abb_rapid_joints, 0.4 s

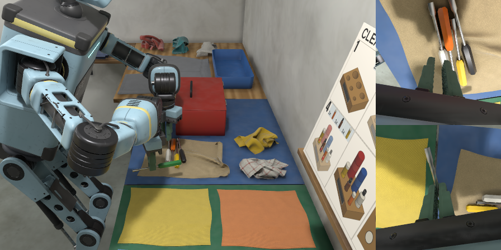R joints 96 55 -93 132 -110 84 60, 354 -219 71, 1 -1 -100, -31 95 -1, 5. L joints 80 8 -74 102 -121 104 148, 388 -35 72, -1 -3 -100, 89 -45 0, 14. Torso joints 434. Base. Camera 473 -1208 769, 0 87 -48, 100 0 0
T_ROB_R: MoveAbsJ [96.0,55.4,-92.9,131.7,-109.7,84.1,59.7], vmax, fine, tool0;
T_ROB_R: g_MoveTo 4.6;
T_ROB_L: MoveAbsJ [80.1,7.8,-73.6,102.0,-120.5,104.0,148.1], vmax, fine, tool0;
T_ROB_L: g_MoveTo 13.8;
Set_torso [433.6];
Set_base [0.0,0.0,0.0];

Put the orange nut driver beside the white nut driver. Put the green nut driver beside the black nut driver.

T_ROB_R: MoveAbsJ [96.7,54.7,-93.2,130.3,-109.1,83.8,53.8], vmax, fine, tool0;
T_ROB_R: g_MoveTo 0.0;
T_ROB_L: MoveAbsJ [84.6,11.0,-79.4,106.6,-115.8,100.9,136.2], vmax, fine, tool0;
T_ROB_L: g_MoveTo 16.8;
Set_base [0.1,0.1,0.0];
